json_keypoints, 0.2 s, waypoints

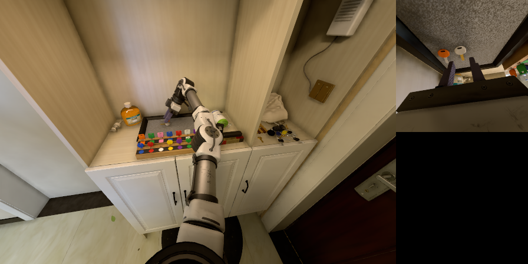R 932 26 47, -1 58 -81, -100 -3 0, 34. Base. Head -12 38. Camera 254 -18 457, 77 -17 -61, -21 -98 0
{"arm": {"points": [933.4, -43.2, 144.2, 959.0, 27.3, 46.7, 904.6, 25.6, 46.4]}, "base": [0.0, 0.0, 0.000], "head": [-0.212, 0.662]}

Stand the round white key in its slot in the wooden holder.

{"arm": {"points": [931.4, -37.1, 135.4, 957.4, 33.3, 37.9, 903.0, 32.1, 37.7]}, "base": [0.1, -0.1, 0.000], "head": [-0.213, 0.662]}
